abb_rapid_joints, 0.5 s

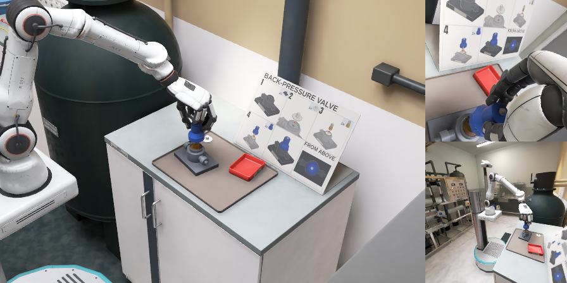R joints 15 12 114 -58 39 69, 603 -230 1027, 1 -1 -100, 54 -84 2, 27, tips 20 43 176, 33 89 177, 10 94 178, -15 62 79, -31 59 72. Torso joints 565. Camera -477 -1286 2055, 60 54 -59, 68 -73 2
MoveAbsJ [15.0,12.4,113.5,-58.5,39.4,68.6], vmax, fine, tool0;
g_MoveTo 26.9;
Set_thumb [20.0,43.2,175.6];
Set_index [33.2,89.0,177.1];
Set_middle [9.5,93.8,178.5];
Set_ring [-14.7,61.6,79.1];
Set_little [-31.4,59.4,71.5];
Set_torso [565.3];

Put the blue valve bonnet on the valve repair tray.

MoveAbsJ [12.4,22.2,95.6,-60.3,60.8,71.0], vmax, fine, tool0;
g_MoveTo 11.5;
Set_thumb [23.0,79.3,161.6];
Set_index [31.2,74.0,172.1];
Set_middle [8.4,71.8,168.4];
Set_ring [-15.1,61.9,78.8];
Set_little [-31.0,59.3,71.3];
